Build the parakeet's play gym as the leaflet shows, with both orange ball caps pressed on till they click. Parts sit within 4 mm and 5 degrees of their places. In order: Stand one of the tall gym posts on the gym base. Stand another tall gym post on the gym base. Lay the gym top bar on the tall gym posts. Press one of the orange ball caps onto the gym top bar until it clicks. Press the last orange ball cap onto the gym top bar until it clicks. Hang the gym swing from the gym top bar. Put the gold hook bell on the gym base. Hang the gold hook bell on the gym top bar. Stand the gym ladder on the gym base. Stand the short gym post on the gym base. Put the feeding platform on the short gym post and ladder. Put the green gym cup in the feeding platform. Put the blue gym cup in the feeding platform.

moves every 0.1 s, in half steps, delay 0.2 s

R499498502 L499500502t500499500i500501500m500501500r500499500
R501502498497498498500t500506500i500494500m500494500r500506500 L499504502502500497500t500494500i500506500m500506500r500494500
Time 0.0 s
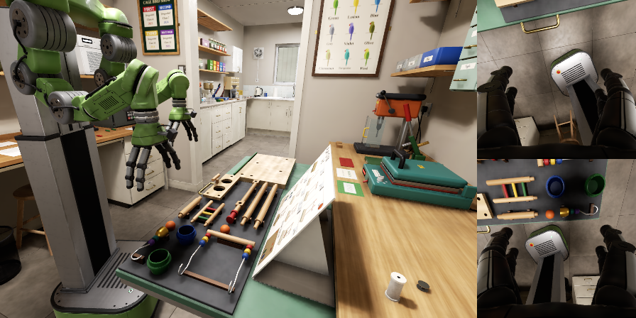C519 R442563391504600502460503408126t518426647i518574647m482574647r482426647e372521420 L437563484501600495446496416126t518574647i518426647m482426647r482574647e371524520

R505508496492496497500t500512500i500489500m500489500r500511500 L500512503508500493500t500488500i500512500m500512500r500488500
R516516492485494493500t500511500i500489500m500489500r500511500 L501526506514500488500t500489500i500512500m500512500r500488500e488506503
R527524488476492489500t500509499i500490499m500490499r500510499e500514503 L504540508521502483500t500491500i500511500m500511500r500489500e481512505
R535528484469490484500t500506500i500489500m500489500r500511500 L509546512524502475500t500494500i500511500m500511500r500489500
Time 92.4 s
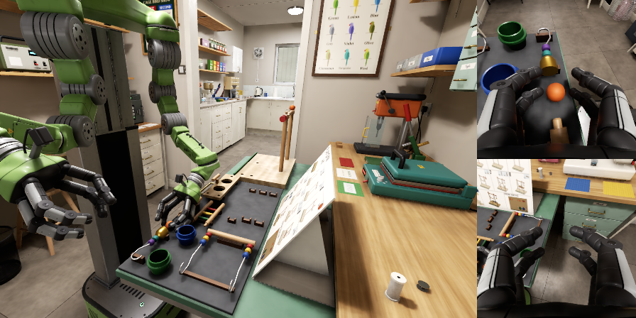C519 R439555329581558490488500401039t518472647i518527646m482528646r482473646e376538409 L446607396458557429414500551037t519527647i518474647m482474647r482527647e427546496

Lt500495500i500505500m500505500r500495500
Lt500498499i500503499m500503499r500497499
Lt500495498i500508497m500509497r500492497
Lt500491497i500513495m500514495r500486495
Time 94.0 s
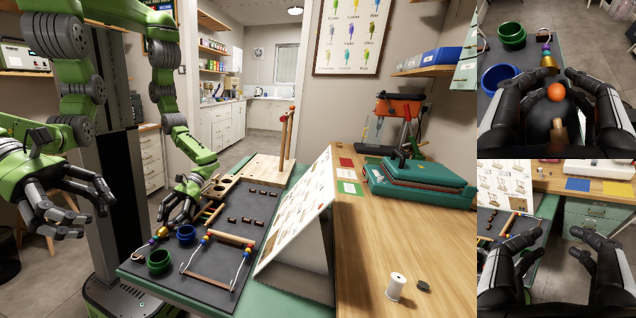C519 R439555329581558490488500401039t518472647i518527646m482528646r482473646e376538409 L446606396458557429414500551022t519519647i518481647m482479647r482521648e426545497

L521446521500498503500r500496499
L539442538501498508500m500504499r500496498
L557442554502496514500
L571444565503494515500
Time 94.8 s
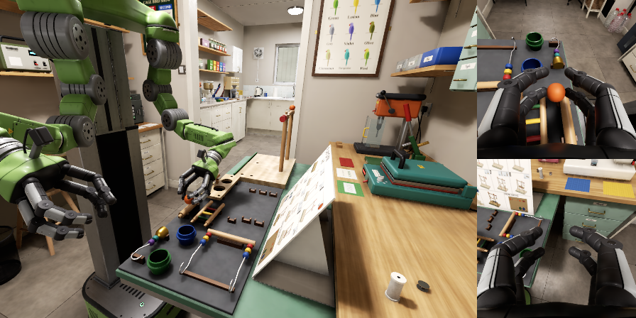C519 R439555329581558490488500401039t518472647i518527646m482528646r482473646e376538409 L464586412456554428412488545022t519519647i518481647m482479647r482520647e429540499

L570440574509486512500
L570438574510486510500m500505499
L568436575508484509500
L567434574510482507500m500506499
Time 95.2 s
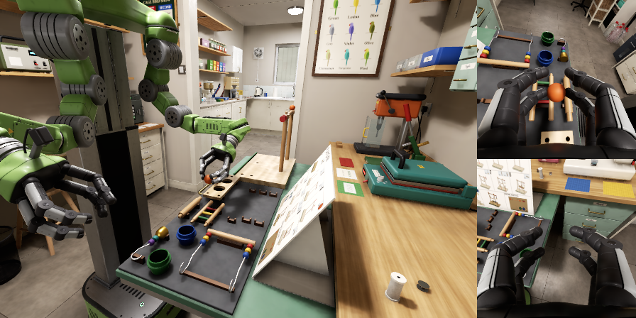C519 R439555329581558490488500401039t518472647i518527646m482528646r482473646e376538409 L479574426459554426409479535022t519519647i518481647m482480646r482520647e434535501

L564434574510480507500
L563432576509478505500
L563432576510476503500r500494498
L560432576512474501500e525468514
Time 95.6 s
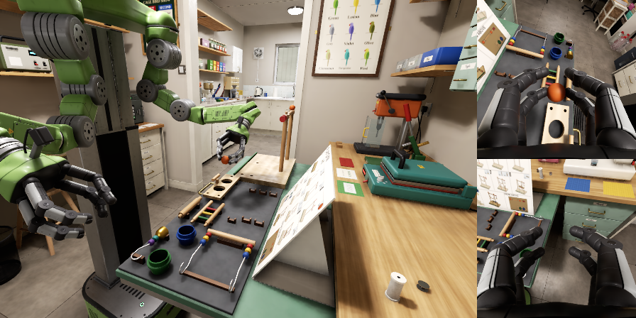C519 R439555329581558490488500401039t518472647i518527646m482528646r482473646e376538409 L493561442466556425406472521022t519519647i518481647m482480647r482520647e439527503

Re500498500 L560432576511474499500m500506498e525480517
Re500496500 L560432576511472499500r500494498e527486518
Re500496500 L562432577511470496500m500507498e527484518
L559434578510470493500r500493498e525480519
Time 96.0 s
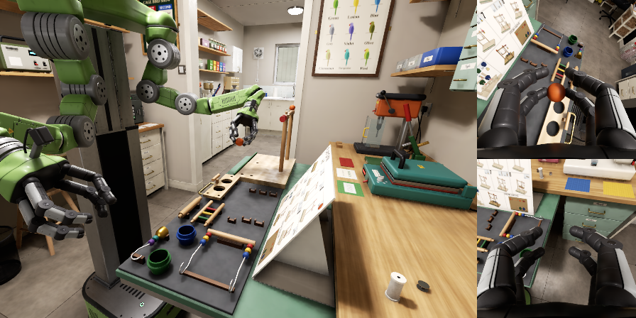C519 R439555329581558490488500401039t518472647i518527646m482528646r482473646e376537409 L506547457481562424404471501022t519519647i518481647m482480647r482520647e444523506

L558436579509468492500
L559440581509466489500
L560444579509464489500m500507498
L563448579508464486500
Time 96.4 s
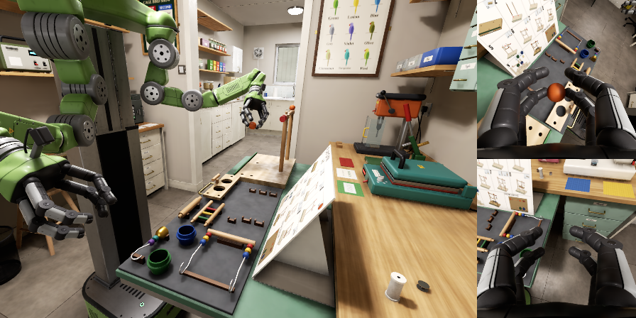C519 R439555329581558490488500401039t518472647i518527646m482528646r482473646e376537409 L521533475503568427406477475022t519519647i518481647m482480647r482520647e448518510

L566454581505464484500
L569460584503462482500
L571468582500462480500m500508498
L573476582499464479500r500492498
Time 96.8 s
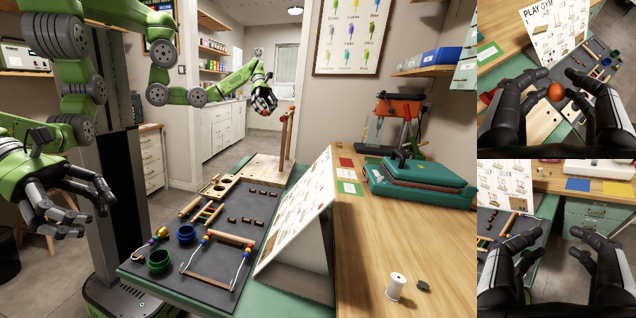C519 R439555329581558490488500401039t518472647i518527646m482528646r482473646e376537409 L534524490525569432412486454022t519519647i518481647m482480647r482520647e453516516

L575486580496466479500
L576494576496468479500
L565500563495474481500m500508497
L546502545497482485500
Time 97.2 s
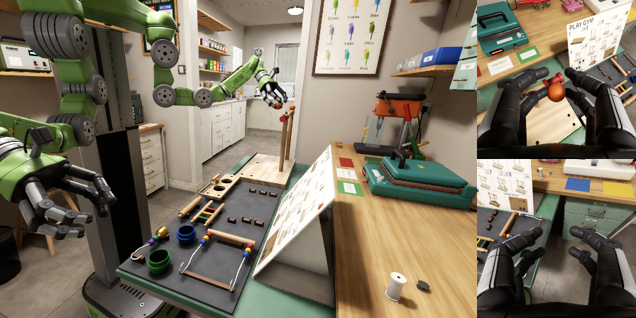C519 R439555329581558490488500401039t518472647i518527646m482528646r482473646e376537409 L553520509552562441427496432022t519519647i518481647m482480647r482520647e458518521

L526502525497488490500
L510500510
Lr500491498
hold
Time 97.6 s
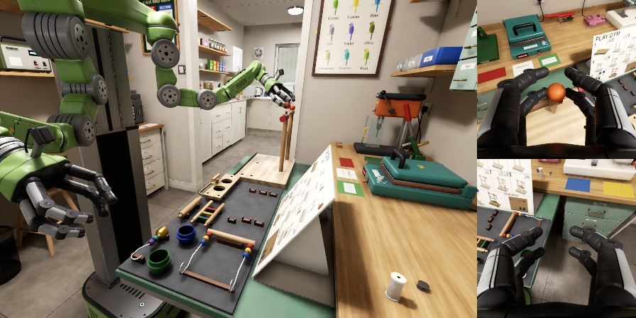C519 R439555329581558490488500401039t518472647i518527646m482528646r482473646e376537409 L560520515560557445433499426022t519519647i518481647m482480647r482520647e459520523

hold
Lr500491497
hold
hold
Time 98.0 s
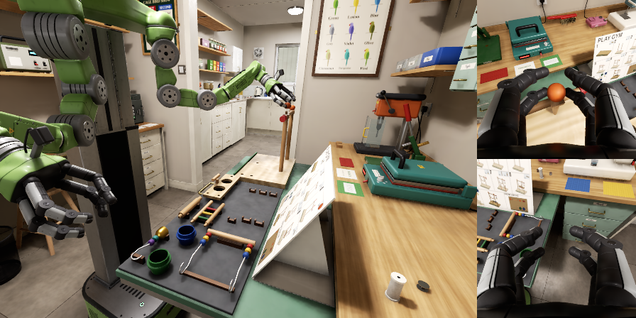C519 R439555329581558490488500401039t518472647i518527646m482528646r482473646e376537409 L560520515561557445433500426022t519519647i518481647m482480647r482520647e459520523

Lm500509498
hold
Lr500491497
Lm500509497
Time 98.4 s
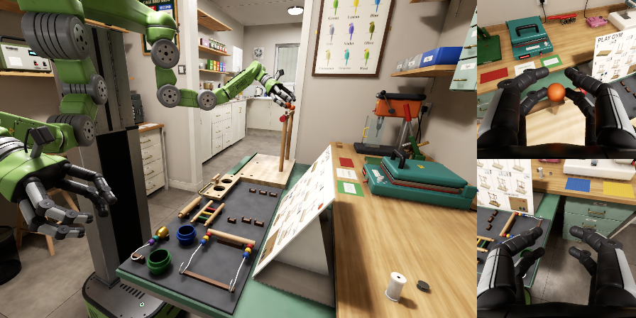C519 R439555329581558490488500401039t518472647i518527646m482528646r482473646e376537409 L560520515561557445433500426022t519519647i518481647m482480647r482519647e459520523

L496500499
L496504499m500510497
L497508500
L497510500
L497510500
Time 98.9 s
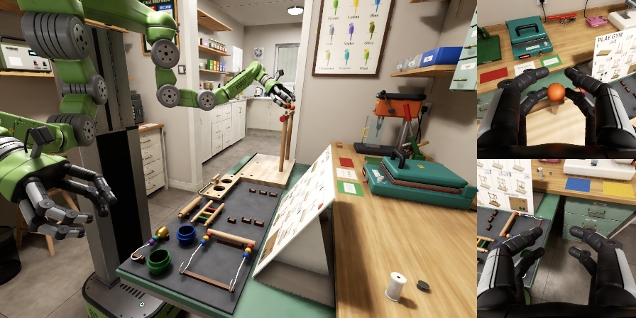C519 R439555329581558490488500401039t518472647i518527646m482528646r482473646e376537409 L560521515561557445433500426022t519519647i518481647m482480647r482519647e458521523

L497512500
L497512500
L497510500m500510496r500491496
L497508500
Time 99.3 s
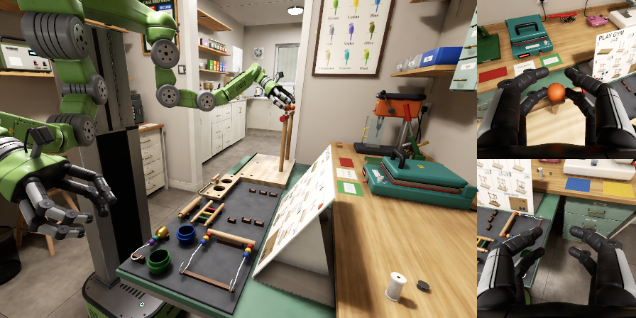C519 R439555329581558490488500401039t518472647i518527646m482528646r482473646e376537409 L560523515561557445433500426022t519519647i518481647m482480647r482519647e458522523

L498510499
L498508499m500510497
L497506500
hold
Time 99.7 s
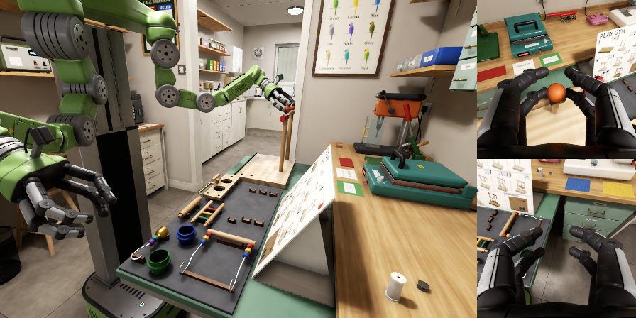C519 R439555329581558490488500401039t518472647i518527646m482528646r482473646e376537409 L560526515561557445433500426022t519519647i518481647m482481646r482520646e457523522

Lr500490497
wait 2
Lt500501500i500499500m500509497r500491498
Lt500507500i500493500m500503498r500498499
Lt500510500i500490500m500498498r500502499
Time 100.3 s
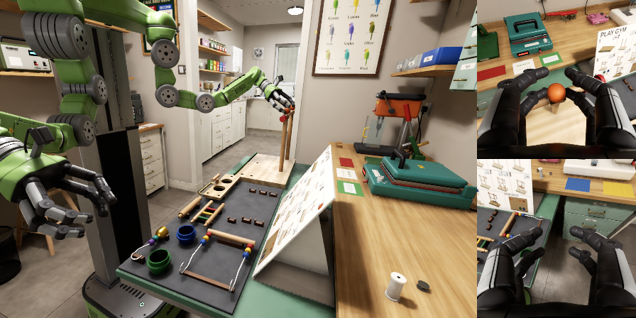C519 R439555329581558490488500401039t518472647i518527646m482528646r482473646e376537409 L560526515561557445433500426022t519519647i518481647m482480646r482520646e457523522

Lm500497499r500504499
Lm500495499r500504499
Lm500494501r500505500
Lm500494501r500505501
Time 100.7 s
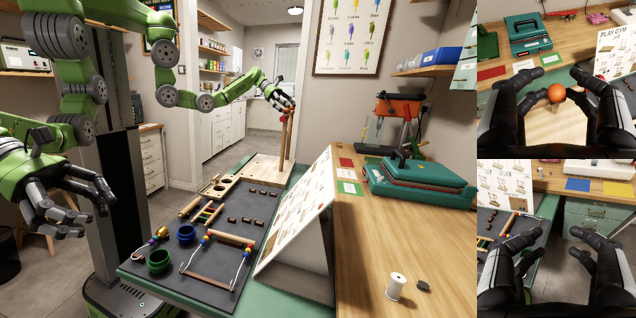C519 R439555329581558490488500401039t518472647i518527646m482528646r482473646e376537409 L560526515561557445433500426041t519529647i518471647m482477645r482523645e457523522

Lr500504501
Lm500497501r500503501
hold
hold
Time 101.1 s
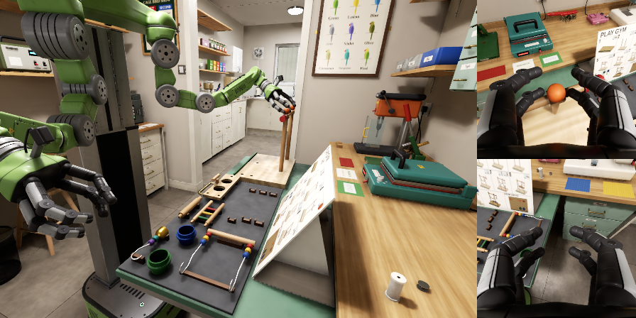C519 R439555329581558490488500401039t518472647i518527646m482528646r482473646e376537409 L560526515561557445433500426042t519529647i518471647m482471646r482528646e457523522

L497488500t500496500i500504500m500503500r500496500
L497478500t500495500i500505500m500505500r500495500
L497470500t500495500i500505500
L497468500t500495500i500505500m500505500r500495500
L497474500t500495500i500505500m500505500r500495500
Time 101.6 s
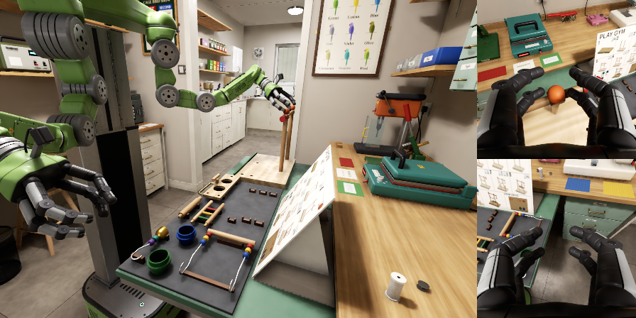C519 R439555329581558490488500401039t518472647i518527646m482528646r482473646e376537409 L560522515561557445433500426032t519524647i518476647m482475646r482524646e458522523

Lt500495500i500505500m500505500r500495500
Lt500495500i500505500m500505500r500495500
Lt500495500i500505500m500505500r500495500
Lt500495500i500505500m500505500r500495500
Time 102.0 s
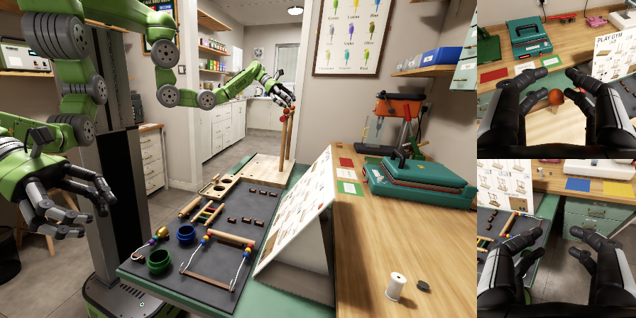C519 R439555329581558490488500401039t518472647i518527646m482528646r482473646e376537409 L560520515561557445433500426022t519518647i518481647m482480646r482519646e458520523

Lt500495500i500505500m500505500r500495500
Lt500495500i500505500m500505500r500495500
Lt500495500i500505500m500505500r500495500
Lt500495500i500505500m500505500r500495500
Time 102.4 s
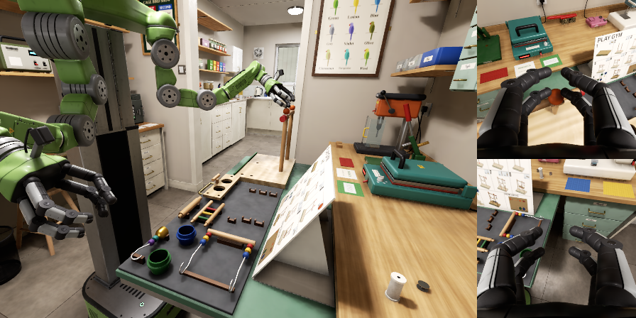C519 R439555329581558490488500401039t518472647i518527646m482528646r482473646e376537409 L560520515561557445433500426008t519511647i518487647m482487647r482513647e458520523

Lt500495500i500505500m500505500r500495500
Lt500495500i500505500m500505500r500495500
Li500505500m500505500r500495500
Lt500496498i500506497m500505498r500495498
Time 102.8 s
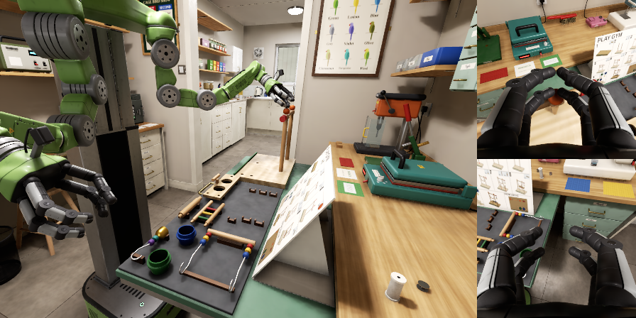C519 R439555329581558490488500401039t518472647i518527646m482528646r482473646e376537409 L560520515561557445433500426000t519506647i518492647m482492647r482508647e458520523

Lt500493497i500510496m500509496r500491496
Lt500495498i500507497m500506497r500494497
L497500500
L500504500m500505498
L500508500
L500510500t500496498r500495498
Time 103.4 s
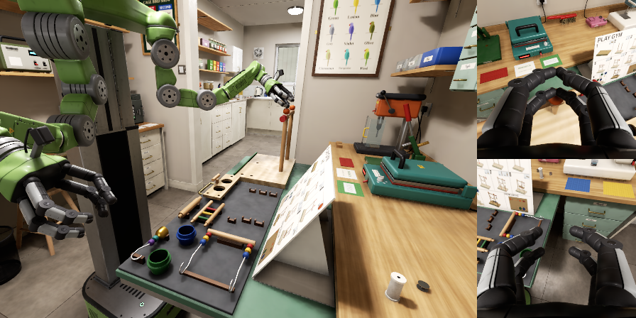C519 R439555329581558490488500401039t518472647i518527646m482528646r482473646e376537409 L560520515561557445433500426000t519505647i518493647m482494646r482506646e458520523

L498514499i500506497m500505498
L500520500
L500524500r500496498
L502526501t500497498m500505498
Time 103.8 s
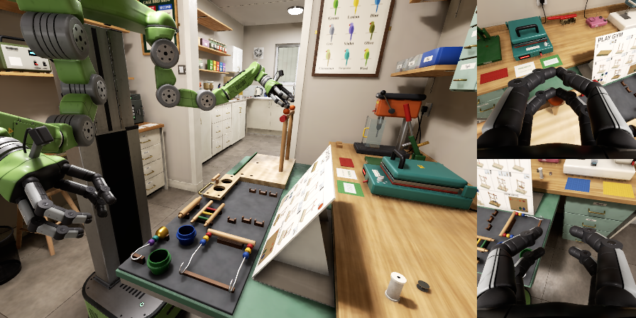C519 R438555329581558490488500401039t518472647i518527646m482528646r482473646e376537409 L560521515562556445433501426000t519505647i518493647m482493646r482505646e458521523

L502532501
L503536500i500505498m500504498
L503540500
L504542501r500497499
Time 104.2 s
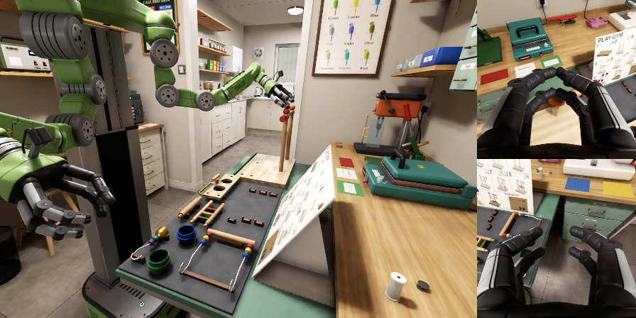C519 R438555329581557490488500401039t518472647i518527646m482528646r482473646e376537409 L560521514563555445433501426000t519505646i518493647m482493646r482505645e458521523

hold
hold
L508504503500500500500
Lt500497498
L506506502
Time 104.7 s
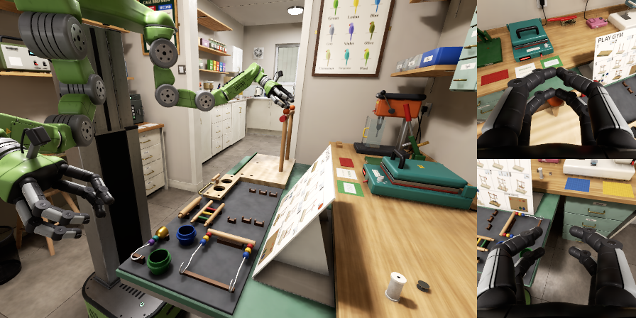C519 R438555329581557490488500401039t518472647i518527646m482528646r482473646e376537409 L560521514563555445433502426000t519505646i518493647m482492645r482505645e458522522

Li500504498
Lt500497499
hold
hold
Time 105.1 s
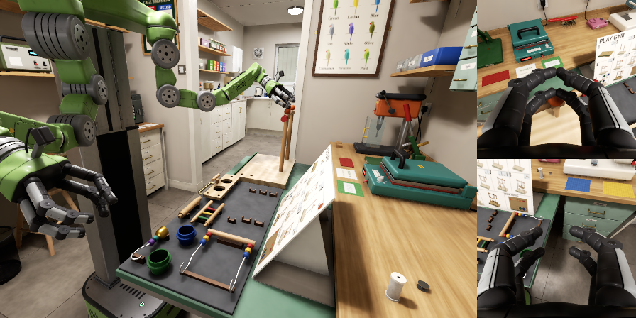C519 R439555329581558490488500401039t518472647i518527646m482528646r482473646e376537409 L561521515563555445433502426000t519505646i518493646m482493646r482506645e458521522

hold
Lt500498498
hold
hold
